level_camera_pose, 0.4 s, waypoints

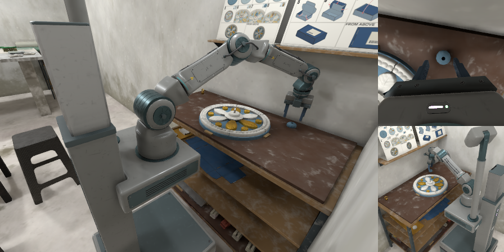R 536 385 813, 9 99 14, 82 0 -57, 62. Base. Camera 458, 1 49 87, 100 -2 0
R634596453509599514582500443062 B500500500

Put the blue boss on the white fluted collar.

R636597453510598514582500443062
